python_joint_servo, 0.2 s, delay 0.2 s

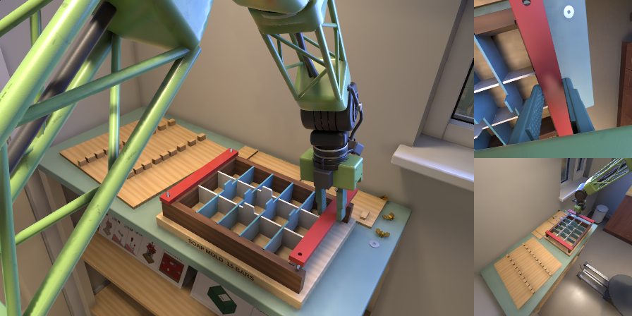R joints 18 45 93 -16 44 12, 869 -304 114, -6 -18 -98, -30 -93 19, 30. Torso joints 681. Base. Camera 256 -281 632, 80 24 -55, 31 -95 3
arm.servo_j([0.306, 0.782, 1.615, -0.278, 0.771, 0.206])
arm.gripper.move(0.030)
torso.move(0.681)
base.move(0.000, 0.000, 0.000)

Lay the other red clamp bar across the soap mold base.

arm.servo_j([0.306, 0.796, 1.628, -0.293, 0.741, 0.230])
arm.gripper.move(0.000)
